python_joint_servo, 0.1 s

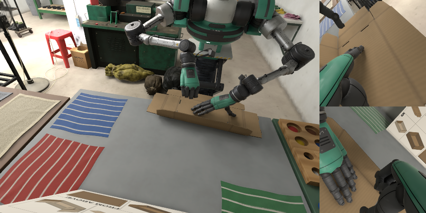R joints 69 46 -69 115 45 -70 53, 515 -81 883, -1 7 -100, 97 25 0, 15, tips 15 10 125, 21 41 67, 5 38 70, -10 38 63, -27 44 64. L joints 70 36 -77 88 93 -59 -50, 493 44 792, 1 4 -100, 2 100 4, 96, tips 16 37 105, 26 -144 96, 9 -156 99, -18 -145 97, -38 -124 85. Torso joints 229. Base. Camera 1157 -123 1357, -75 -12 -65, -19 98 5
right.servo_j([1.201, 0.810, -1.209, 1.999, 0.781, -1.224, 0.931])
right.gripper.move(0.015)
right.move_thumb(0.015, 0.010, 0.125)
right.move_index(0.021, 0.041, 0.067)
right.move_middle(0.005, 0.038, 0.070)
right.move_ring(-0.010, 0.038, 0.063)
right.move_little(-0.027, 0.044, 0.064)
left.servo_j([1.220, 0.636, -1.345, 1.528, 1.627, -1.036, -0.872])
left.gripper.move(0.096)
left.move_thumb(0.016, 0.037, 0.105)
left.move_index(0.026, -0.144, 0.096)
left.move_middle(0.009, -0.156, 0.099)
left.move_ring(-0.018, -0.145, 0.097)
left.move_little(-0.038, -0.124, 0.085)
torso.move(0.229)
base.move(0.000, 0.000, 0.000)

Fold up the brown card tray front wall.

right.servo_j([1.155, 0.887, -1.242, 2.184, 0.626, -1.238, 1.042])
right.gripper.move(0.016)
right.move_index(0.021, 0.042, 0.064)
right.move_middle(0.005, 0.040, 0.064)
right.move_ring(-0.010, 0.037, 0.058)
right.move_little(-0.028, 0.040, 0.060)
left.servo_j([1.217, 0.629, -1.355, 1.516, 1.623, -1.045, -0.886])
left.move_thumb(0.015, 0.037, 0.106)
left.move_index(0.026, -0.144, 0.097)
left.move_middle(0.015, -0.145, 0.110)
left.move_little(-0.039, -0.126, 0.081)
torso.move(0.228)
